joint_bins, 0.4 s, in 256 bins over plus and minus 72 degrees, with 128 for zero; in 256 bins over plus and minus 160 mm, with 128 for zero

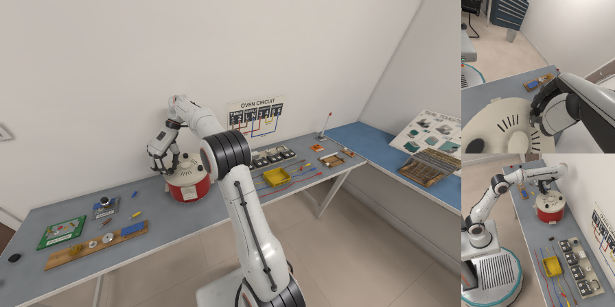R joints -7 33 65 -6 119 -152, 611 183 187, -1 -1 -100, -48 88 0, 17, tips 21 46 176, 34 84 178, 8 85 178, -15 61 79, -31 60 73. Torso joints 384. Camera 22 124 682, 73 -30 -61, -38 -92 0

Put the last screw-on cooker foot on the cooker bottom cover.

128 128 130 129 126 128 4 128 128 128 128 128 128 128 128 128 128 128 128 128 128 128 128
